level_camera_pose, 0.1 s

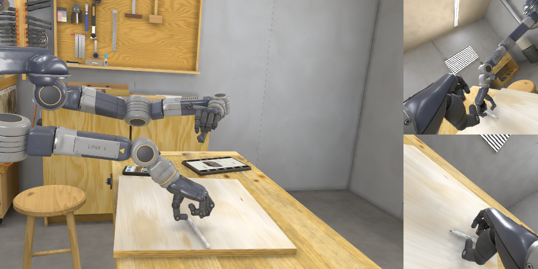R 9 433 905, 13 99 2, 98 -13 17, 16, tips 17 25 106, 17 69 108, 6 44 74, -10 40 66, -21 39 59. L 6 251 1091, -18 75 -64, 19 67 72, 16, tips 17 -25 106, 17 -69 107, 6 -43 74, -10 -40 66, -21 -39 60. Camera 468, 2 21 98, 100 -7 0
R502608476513599502598487517016t500500500i500500500m500500500r500500500l500500500 L502563523482575436519567572016t500500500i500500500m500500500r500500500l500500500

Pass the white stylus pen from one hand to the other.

R502608476512599502598487517017l501500501
